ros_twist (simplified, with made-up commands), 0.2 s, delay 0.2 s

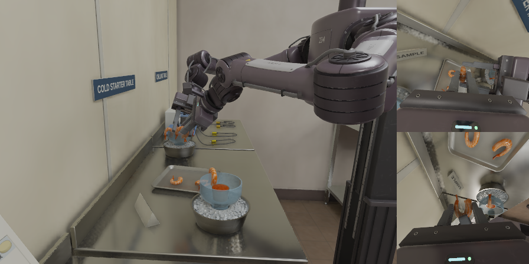R 552 39 225, 17 60 -78, -94 -13 -31, 44. L 542 60 240, 60 -45 -66, -1 -83 56, 15. Base. Camera 453 862 435, 6 -97 -25, -100 -6 2

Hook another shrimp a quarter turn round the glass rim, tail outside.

right_twist: {linear: {x: 0.000, y: 0.000, z: 0.000}, angular: {x: 0.00, y: 0.00, z: 0.00}}
right_gripper: {position: 0.059}
left_twist: {linear: {x: 0.000, y: 0.000, z: 0.000}, angular: {x: 0.00, y: 0.00, z: 0.00}}
left_gripper: {position: 0.014}
cmd_vel: {linear: {x: 0.000, y: 0.000}, angular: {z: 0.00}}
